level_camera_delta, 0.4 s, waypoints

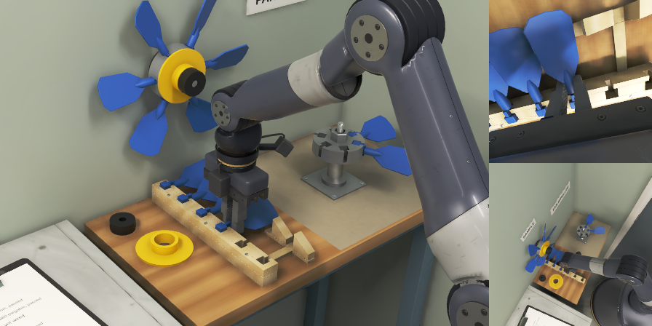R 21 797 1122, 0 100 1, 65 0 -76, 13. Base. Camera 831, 3 52 86, 100 -5 0

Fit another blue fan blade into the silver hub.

R507466510500496500487 B500500500
